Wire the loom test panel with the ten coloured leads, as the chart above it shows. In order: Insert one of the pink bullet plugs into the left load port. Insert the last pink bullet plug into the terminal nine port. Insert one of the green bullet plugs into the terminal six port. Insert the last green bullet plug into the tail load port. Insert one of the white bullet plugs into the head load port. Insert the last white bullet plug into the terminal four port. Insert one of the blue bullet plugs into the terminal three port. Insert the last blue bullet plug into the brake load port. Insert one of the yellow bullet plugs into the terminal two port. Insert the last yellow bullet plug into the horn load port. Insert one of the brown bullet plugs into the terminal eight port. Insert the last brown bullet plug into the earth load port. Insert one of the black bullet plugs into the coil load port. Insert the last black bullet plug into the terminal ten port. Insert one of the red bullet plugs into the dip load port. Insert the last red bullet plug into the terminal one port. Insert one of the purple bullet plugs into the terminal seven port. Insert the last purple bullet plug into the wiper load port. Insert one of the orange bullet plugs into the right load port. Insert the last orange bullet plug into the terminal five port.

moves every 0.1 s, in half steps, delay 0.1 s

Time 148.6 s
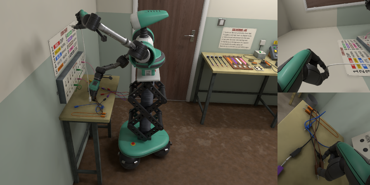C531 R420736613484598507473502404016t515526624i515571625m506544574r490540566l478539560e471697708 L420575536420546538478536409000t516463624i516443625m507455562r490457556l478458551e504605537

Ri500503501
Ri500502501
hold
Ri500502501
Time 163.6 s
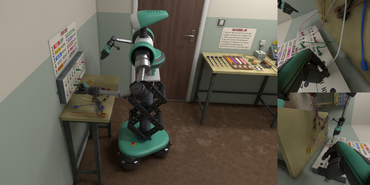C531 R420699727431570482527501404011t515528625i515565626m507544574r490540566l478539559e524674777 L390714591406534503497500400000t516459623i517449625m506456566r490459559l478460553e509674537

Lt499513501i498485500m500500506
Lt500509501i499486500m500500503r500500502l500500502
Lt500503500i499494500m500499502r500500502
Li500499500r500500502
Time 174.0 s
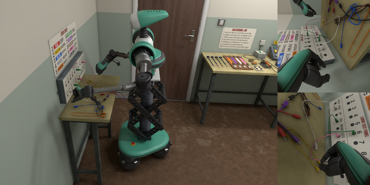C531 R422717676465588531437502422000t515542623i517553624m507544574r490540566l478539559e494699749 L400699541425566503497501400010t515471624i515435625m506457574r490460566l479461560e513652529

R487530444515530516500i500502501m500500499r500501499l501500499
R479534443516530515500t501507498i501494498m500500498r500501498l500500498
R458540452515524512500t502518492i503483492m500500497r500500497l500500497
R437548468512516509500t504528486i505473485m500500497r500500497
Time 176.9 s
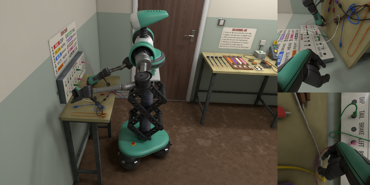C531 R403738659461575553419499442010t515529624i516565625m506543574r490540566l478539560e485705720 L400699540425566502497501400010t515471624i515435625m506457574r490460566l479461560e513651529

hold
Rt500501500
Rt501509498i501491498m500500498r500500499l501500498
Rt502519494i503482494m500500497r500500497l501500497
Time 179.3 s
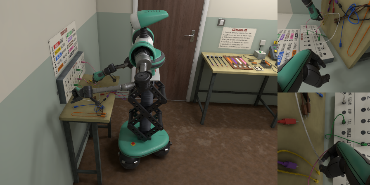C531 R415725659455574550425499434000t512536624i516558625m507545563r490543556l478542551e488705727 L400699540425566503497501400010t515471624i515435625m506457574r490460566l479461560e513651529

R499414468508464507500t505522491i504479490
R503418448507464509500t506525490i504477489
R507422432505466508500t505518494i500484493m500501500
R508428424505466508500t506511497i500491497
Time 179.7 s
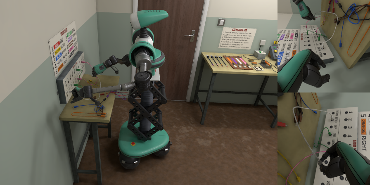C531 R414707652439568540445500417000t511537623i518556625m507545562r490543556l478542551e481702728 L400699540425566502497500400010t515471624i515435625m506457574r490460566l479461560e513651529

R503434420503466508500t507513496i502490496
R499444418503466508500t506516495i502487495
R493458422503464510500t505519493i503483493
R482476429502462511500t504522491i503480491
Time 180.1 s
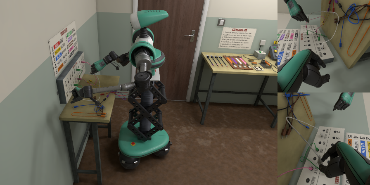C531 R415692634426563525468500405001t514536624i516558625m507545562r490543556l478542551e472697719 L400699540425566502497500400010t515471624i515435625m506457574r490460566l479461560e513651529

R463490439500464511500t504524490i503478490
R438498451499470508500t505526489i504475488
R422500468498480506500
R423502488499490502500
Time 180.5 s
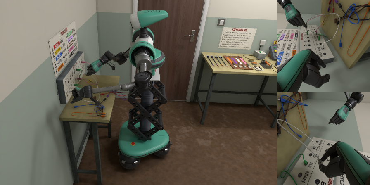C531 R407689620418557506492500400000t512537623i518557625m507545562r490543556l478542551e465692716 L400699540425566502497500400010t515471624i515435625m506457574r490460566l479461560e513651529

R437504502
R453504506
R473502503t506523490i504479490
R489500502t505515495i502486495
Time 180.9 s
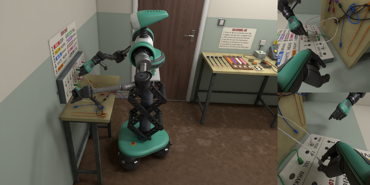C531 R393690618417556503497500400000t512537624i516557625m507545562r490543556l478542551e461688715 L400699540425566502497501400010t515471624i515435625m506457574r490460566l479461560e513651529

Rt505511497i501490497
R499498502499500502500i501489496
hold
hold
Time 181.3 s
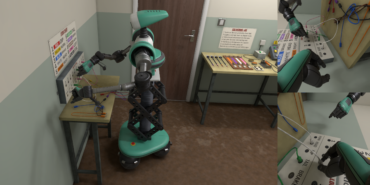C531 R392690618417556503497500400001t514536624i516558625m507545562r490543556l478542551e461687715 L400699540425566502497501400010t515471624i515435625m506457574r490460566l479461560e513651529

hold
R500500500499500497500
R498500499500498489500t502513495
R496498499500496478500
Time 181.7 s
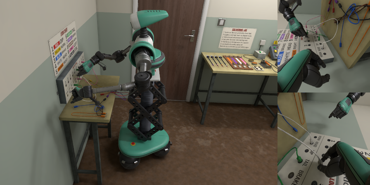C531 R392690618417556502497500400001t514536624i516558625m507545562r490543556l478542551e461687715 L400699540425566502497501400010t515471624i515435625m506457574r490460566l479461560e513651529

R494496498499494474500t501514495i502488496
R494498500501494475500i502487495
R491498501499496485500t502514495i502486495
R491498501t503515495
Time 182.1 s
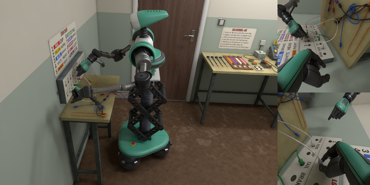C531 R391690618428569500501500400000t513536624i516558625m507545562r490543556l478542551e458683713 L400699540425566502497501400010t515471624i515435625m506457574r490460566l479461560e513651529

R489498500
R489498500
R489498500
R489498500
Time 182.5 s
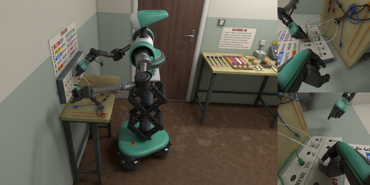C531 R389690618430571499501500400000t514536624i516558625m507545562r490543556l478542551e457682712 L400699540425566502497501400010t515471624i515435625m506457574r490460566l479461560e513651529

R493500502
hold
hold
Rt501515495i503485494
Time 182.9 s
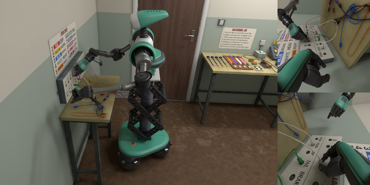C531 R387690618430571499501499400000t514536624i516558625m507545562r490543556l478542551e456681712 L400699540425566502497501400010t515471624i515435625m506457574r490460566l479461560e513651529

hold
hold
hold
hold
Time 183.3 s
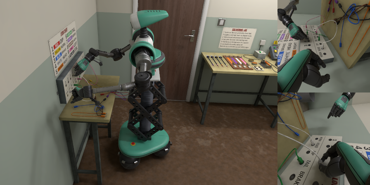C531 R387690618430571499501500400000t514536624i517558625m507545562r490543556l478542551e456682712 L400699540425566502497501400010t515471624i515435625m506457574r490460566l479461560e513651529

hold
R496500499t501512496i501489496
R494500500501500503500
R496502500501502515500t501514495i501487495
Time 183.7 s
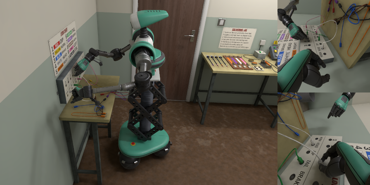C531 R387690618430571499501500400000t513536624i517558625m507545562r490543556l478542551e456681712 L400699540425566502497501400010t515471624i515435625m506457574r490460566l479461560e513651529

R496504500500502528500t502517494i502484494
R497504501500502534500t502519492i503481492
R497504501499502536500t503522491i504479491
R493504502499502536500t503525489i505476489
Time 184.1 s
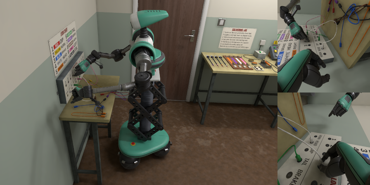C531 R386690618419558500500500400000t513537624i516558625m507545562r490543556l478542551e459685714 L400699540425566502497501400010t515471624i515435625m506457574r490460566l479461560e513651529

R489504502500502534500t503527488i505474487
R483502504502502522500
R478502507501500509500
R474502507
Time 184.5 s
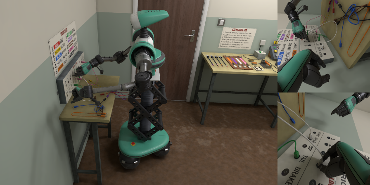C531 R386690618408540501499500400000t514537623i517557625m507545562r490543556l478542551e463689715 L401699540425566502497501400010t515471624i515435625m506457574r490460566l479461560e513651529

R471502508
R476500508
Rt505527488
hold
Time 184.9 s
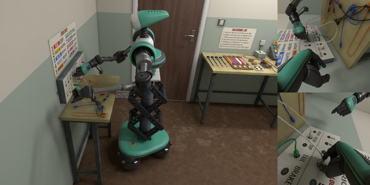C531 R384690618408539500500499400000t513537623i517557625m507545562r490543556l478542551e462689716 L401699540425566502497501400010t515471624i515435625m506457574r490460566l479461560e513651529

hold
R486500508t502514495i502486495
R495500507t499500500i500499500
R502502505t500499500i499500500
R511500504t499498500i499501499
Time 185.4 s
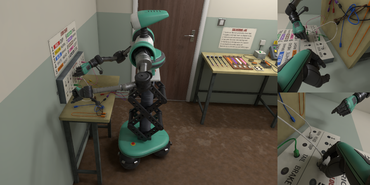C531 R385690618408539500500500400000t514537623i518559625m507545562r490543556l478542551e463689716 L400699540425566502497501400010t515471624i515435625m506457574r490460566l479461560e513651529

R529492502t500497500i500500499
R549486501501498498500t500500499i501497499
R559486497504486491500t500494500i500502499m500500501r500499501l500500501
R560494495505476482500t501488501i499511501m500499505r500498504l500498504
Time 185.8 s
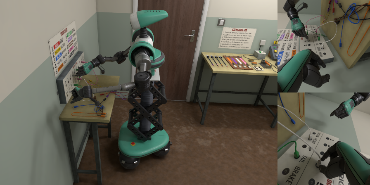C531 R390689618408539500500500400003t514535623i517561625m507545562r490543556l478542551e464691717 L400699540425567503497501400010t515471624i515435625m506457574r490460566l479461560e512651529

R553498495506472479500t501482501i498518501m500499506l500499503
R547502494509470478500t501481501i499520501m500500506r500499507l501499504 L499500502499498497500
R543504493509470478500t500481500i499519500m500500506r500499505 L503502510498494493500
R541506494510470480500t501484500i500515500m500499505r500500504l501498504 L506504519499488487500
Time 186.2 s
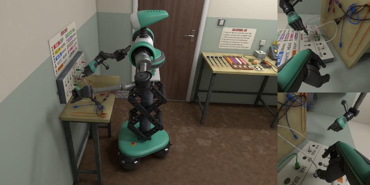C531 R402689617416552485519503402027t514519624i515576626m507545568r490541560l478541554e461686723 L400699541426567502498500400010t515471624i515435625m506457574r490460566l479461560e513651529

R540508496510470480500m500499504r500500502l501499504 L508508531500482478500
R539512498510470480500r500500502l501499503 L508510540499478474500
R537518499511470483500t500498500l500500502 L510510542500476472500
R532524501510468485500r500500501l500500501 L512510541502474471500
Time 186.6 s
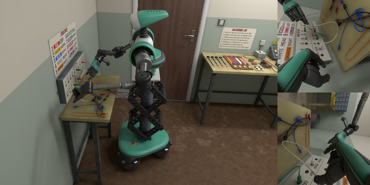C531 R412692615429565472541505409049t515503624i515591626m507544574r490541565l479539559e458681726 L402701546436577493510499400010t515471624i515435625m506457574r490460566l479461560e514650529

R531530503510468485500 L517512539506472472500
R528532504509468486500 L526514540507470475500
R528536506509468488500 L536514540507470477500
R525540507509466488500 L546516537508468479500
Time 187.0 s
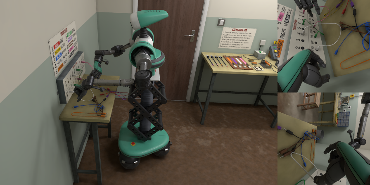C531 R419698615444574462562506422050t515502624i515591626m507544574r490541566l478539560e456679727 L406704554455588484530498405010t515471624i515435625m506457574r490460566l479461560e513649529

R525544507509466488500 L560518534511466483500e550540510
R525546507509466488500 L567518532511466487500e564554518
R524548509508466490500 L573522532511466489500e571562527
R523550507509466493500 L573528532511466489500e573558532
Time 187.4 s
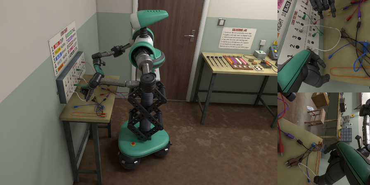C531 R425708617462580455580505440050t515502624i515591626m507544574r490541566l478539560e457679726 L419708562471594481552499414010t515471624i515435625m506457574r490460566l479461560e524656531

R521556506511468494500 L557536524509472493500e558548533
R518558503511468494500 L537542514507482494500e540542530
R512560496508476495500 L517542506503492497500e518530520
R506558489503484497500 L503534503
